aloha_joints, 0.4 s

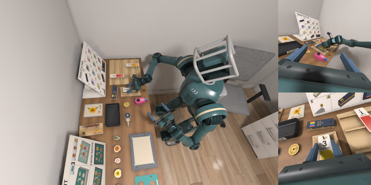R joints 54 48 -67 120 -158 77 68, 529 -181 43, 76 0 -66, 0 -100 0, 41. L joints 0 14 10 142 -98 73 -26, 361 104 186, 46 -89 -7, -88 -46 9, 110. Torso joints 297. Base. Camera 585 491 1004, -13 -54 -83, -99 12 7
[0.002, 0.252, 0.180, 2.485, -1.716, 1.267, -0.447, 1.00, 0.945, 0.835, -1.167, 2.099, -2.751, 1.348, 1.189, 0.37, 0.297, 0.000, 0.000, 0.000]

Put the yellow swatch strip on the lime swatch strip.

[0.002, 0.252, 0.180, 2.485, -1.716, 1.267, -0.447, 1.00, 0.945, 0.835, -1.167, 2.099, -2.751, 1.348, 1.189, 0.46, 0.297, 0.000, 0.000, 0.000]
